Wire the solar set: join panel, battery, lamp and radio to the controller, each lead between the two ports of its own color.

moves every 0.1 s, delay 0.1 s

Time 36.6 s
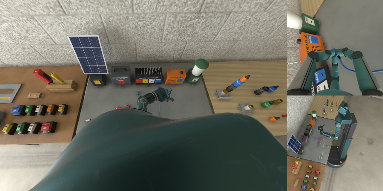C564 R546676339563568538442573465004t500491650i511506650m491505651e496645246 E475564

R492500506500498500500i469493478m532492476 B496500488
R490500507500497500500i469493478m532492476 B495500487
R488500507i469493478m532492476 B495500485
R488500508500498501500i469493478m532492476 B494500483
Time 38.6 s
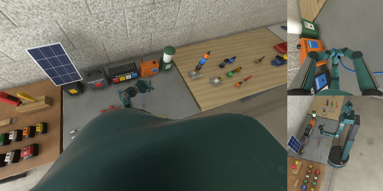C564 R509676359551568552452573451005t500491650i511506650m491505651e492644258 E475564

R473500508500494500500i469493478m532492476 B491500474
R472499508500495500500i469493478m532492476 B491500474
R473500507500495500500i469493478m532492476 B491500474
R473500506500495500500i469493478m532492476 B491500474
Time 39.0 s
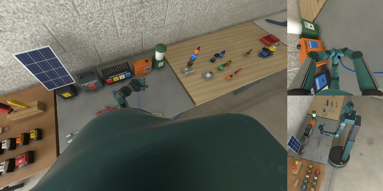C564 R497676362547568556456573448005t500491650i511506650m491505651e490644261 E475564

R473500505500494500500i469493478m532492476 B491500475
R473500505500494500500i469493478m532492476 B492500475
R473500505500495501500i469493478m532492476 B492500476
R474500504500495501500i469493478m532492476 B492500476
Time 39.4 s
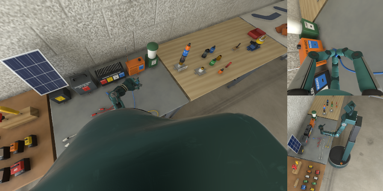C564 R486676364543568560460573445005t500491650i511506650m491505651e487643263 E475564

R474500503500495500500i469493478m532492476 B492500477
R475500502500495500500i469493478m532492476 B492500478
R476499502500495500500i469493478m532492476 B492500479
R477500501499496500500i469493478m532492476 B493500480
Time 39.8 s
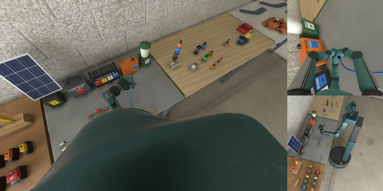C564 R476676365538568562464573442005t500491650i511506650m491505651e484642265 E475564

R477500501500496500500i469493478m532492476 B494500480
R478500501500496500500i469493478m532492476 B494500482
R480501501500496500500i469493478m532492476 B494500483
R481500500500496501500i469493478m532492476 B494500485
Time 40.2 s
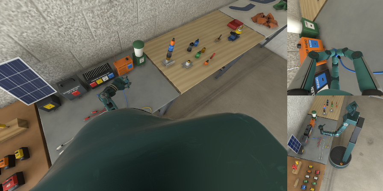C564 R466676366535568564468573440005t500491650i511506650m491505651e481641266 E475564

R482500499500496501500i469493478m532492476 B495500485
R483500499500497500500i469493478m532492476 B495500487
R484500499500497500500i469493478m532492476 B496500488
R485500499500497500500i469493478m532492476 B496500490
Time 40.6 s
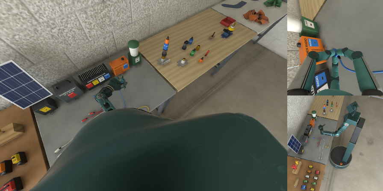C564 R459676366532568566470573439005t500491650i511506650m491505651e478640267 E475564

R487500499i469493478m532492476 B497500491
R489499499500498500500i469493478m532492476 B497500492
R491499499500498500500i469493478m532492476 B498500494
R492500498500498500500i469493478m532492476 B498500495
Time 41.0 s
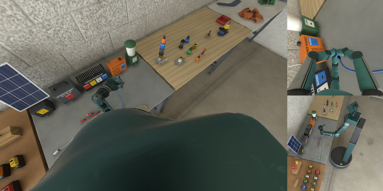C564 R453676365529568567473573438005t500491650i511506650m491505651e476640268 E475564

R493500498i469493478m532492476 B499500497
R494500499500499500500i469493478m532492476
R494500499i469493478m532492476 B500500499
R495501497499498500500i469493478m532492476 B501500499
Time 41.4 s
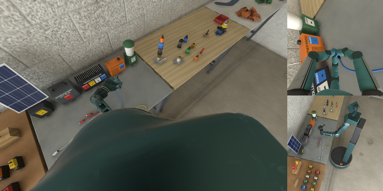C564 R451676365528568568473573437005t500491650i511506650m491505651e475640268 E475564

R497500496i469493478m532492476 B502500498
R498500495500499500500i469493478m532492476 B504500497
R499500495i469493478m532492476 B505500495
R499500493i469493478m532492476 B507500493
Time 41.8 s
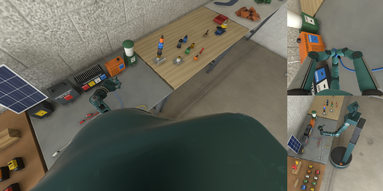C564 R449676363527568568475573437005t500491650i511506650m491505651e476640266 E475564

R499500492500499500500i469493478m532492476 B508500492
R498500490i469493478m532492476 B509500491
R498501488500498500500i469493478m532492476 B509500490
R497500487i469493478m532492476 B510500489
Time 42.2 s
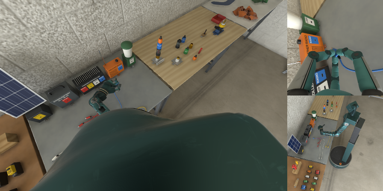C564 R449676359526568568475573437005t500491650i511506650m491505651e478641264 E475564

R496500486500498500500i469493478m532492476 B512500488
R495500484500498500500i469493478m532492476 B513500487
R495501483500498500500i469493478m532492476 B514500486
R495500482500498500500i469493478m532492476 B514500485
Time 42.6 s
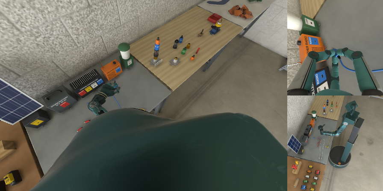C564 R447676353524568569477573436005t500491650i511506650m491505651e480643260 E475564

R495500481500497500500i469493478m532492476 B515500484
R495500480499497500500i469493478m532492476 B516500483
R495500479499497500500i469493478m532492476 B517500482
R494500478500497500500i469493478m532492476 B517500482
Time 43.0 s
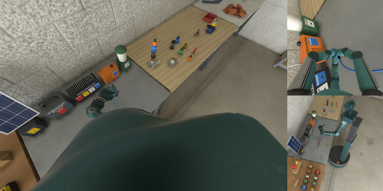C564 R445676345522568570479573435005t500491650i511506650m491505651e483644256 E475564

R494501477500497500500i469493478m532492476 B517500481
R494500477500497500500i469493478m532492476 B517500481
R494499476500496500500i469493478m532492476 B518500481
R494500475500496500500i469493478m532492476 B518500481
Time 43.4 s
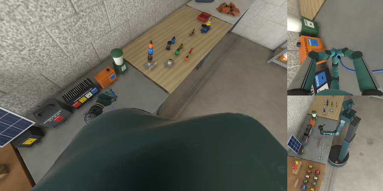C564 R443676336518568571483573434005t500491650i511506650m491505651e487645252 E475564

R494500476500496500500i469493478m532492476 B518500481
R494500476500496500500i469493478m532492476 B518500481
R495500476500497500500i469493478m532492476 B518500481
R495500476500497500500i469493478m532492476 B518500481
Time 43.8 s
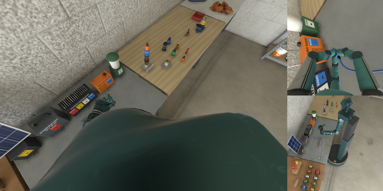C564 R440676324514568572487573433005t500491650i511506650m491505651e491645248 E475564

R495500476499496500500i469493478m532492476 B517500481
R495500476499496500500i469493478m532492476 B517500482
R496501477500497500500i469493478m532492476 B516500482
R496500477500497500500i469493478m532492476 B516500483
